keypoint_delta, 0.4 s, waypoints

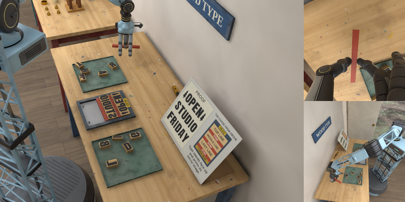R -101 1197 1706, -1 100 -1, 1 -1 -100, 13, tips 0 -20 176, 30 111 168, 0 17 178, -30 111 167. Base. Camera 2139, 4 71 71, 100 -5 0

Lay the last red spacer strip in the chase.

R473500398501500487492500513t500503499i500500500m500495498r500500500 B500500500
